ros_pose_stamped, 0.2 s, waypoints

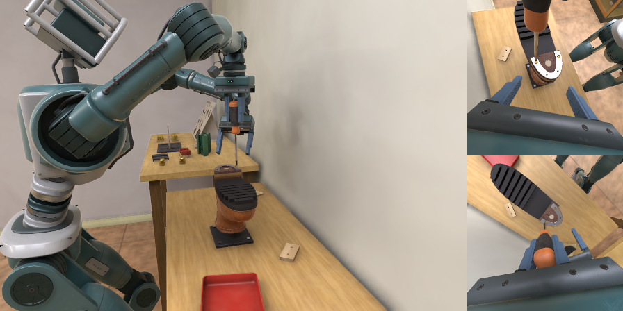R 455 -99 369, -1 2 -100, -63 77 2, 27. L 472 -32 255, -38 -44 -82, -76 65 0, 90. Base. Camera 100 -932 469, 37 90 -23, 92 -39 -3
right_pose: {position: {x: 0.4546, y: -0.0991, z: 0.3695}, orientation: {x: -0.337, y: 0.942, z: 0.012, w: 0.001}}
right_gripper: {position: 0.0273}
left_pose: {position: {x: 0.4720, y: -0.0317, z: 0.2550}, orientation: {x: 0.398, y: -0.866, z: 0.127, w: 0.275}}
left_gripper: {position: 0.0897}
base: {forward: 0.0000, left: 0.0000, turn_left: 0.000}

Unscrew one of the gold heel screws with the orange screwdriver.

right_pose: {position: {x: 0.4551, y: -0.0986, z: 0.3691}, orientation: {x: 0.116, y: 0.993, z: 0.012, w: 0.004}}
right_gripper: {position: 0.0000}
left_pose: {position: {x: 0.4719, y: -0.0317, z: 0.2550}, orientation: {x: 0.398, y: -0.866, z: 0.128, w: 0.275}}
base: {forward: 0.0002, left: 0.0005, turn_left: 0.000}
